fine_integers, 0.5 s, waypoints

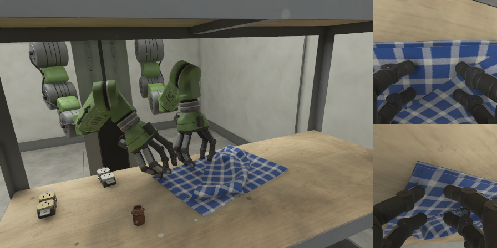R 587 100 983, 27 50 -82, -69 70 20, 20, tips 19 -19 147, 18 18 146, -18 18 146, -18 -18 146. L 566 207 977, 18 5 -98, -22 97 1, 46, tips 18 31 147, 18 -31 147, -18 -31 147, -18 31 147. Camera 1174 -61 1298, -89 34 -30, 37 93 -4
58715,9959,98253,-9312,24640,5404,2048,1851,-1852,14695,1842,1796,14646,-1842,1796,14646,-1842,-1794,14645,56600,20655,97681,-3333,29396,384,4579,1828,3079,14684,1842,-3100,14659,-1842,-3084,14691,-1842,3106,14668

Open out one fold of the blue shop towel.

59667,9644,97025,-9456,24536,5447,2066,1848,-1828,14688,1842,1752,14688,-1842,1753,14688,-1842,-1752,14688,57010,20299,96662,-3986,29275,509,4590,1828,3017,14681,1842,-3066,14658,-1842,-3103,14689,-1842,3071,14667
